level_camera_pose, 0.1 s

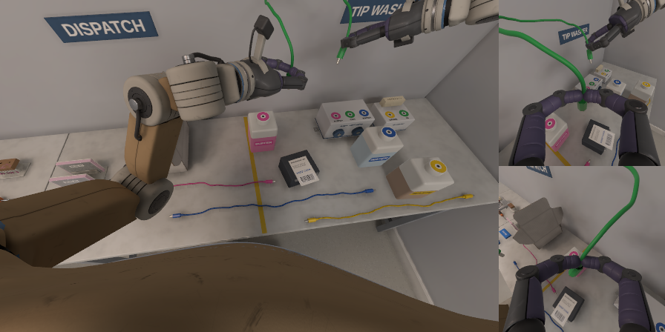R 227 253 493, -69 55 48, 63 13 76, 0, tips 0 -9 130, 0 7 131. L 90 248 376, 68 30 67, 71 -4 -71, 0, tips 0 9 130, 0 -6 131. Base. Head 6 60. Camera 1526, 0 87 50, 100 0 0
R557563373431555548563513576000t500500500i500500500 L522562344568530567571496429000t500500500i500500500 B500500500 E500500

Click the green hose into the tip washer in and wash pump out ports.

Rt500509494i500486490 Lt500491495i500514491 B503482503 E500499
